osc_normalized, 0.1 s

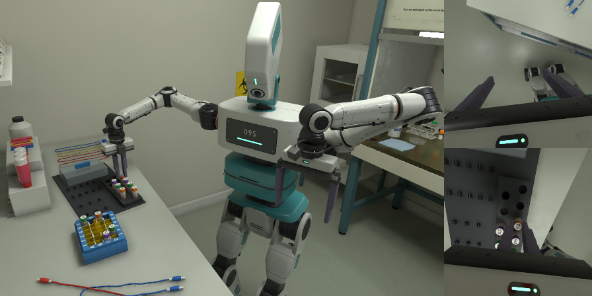R 267 -581 73, 0 0 -100, -96 29 0, 20. L 342 278 280, 0 0 -100, 0 -100 0, 128. Base. Camera 1074 496 781, -76 -50 -41, -56 83 2

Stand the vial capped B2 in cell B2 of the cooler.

[0.000, -0.001, 0.016, 0.000, 0.000, 0.000, 1.00, 0.000, 0.000, 0.000, 0.000, 0.000, 0.000, -1.00, 0.000, 0.000, 0.000]
